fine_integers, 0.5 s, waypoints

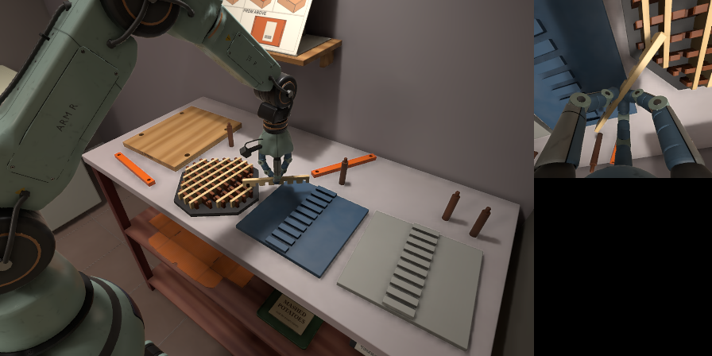R 524 -76 923, 0 0 -100, 75 67 0, 4, tips 0 -14 146, 6 5 146, -6 5 145. Camera -14 -470 1455, 61 48 -63, 60 -80 -3
52396,-7562,92291,-12808,-28644,-48,394,0,-1436,14642,572,498,14582,-627,490,14505

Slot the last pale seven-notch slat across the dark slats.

46547,1633,92189,-3977,-31118,-131,39,0,-345,14103,-495,-235,13888,255,-126,13915
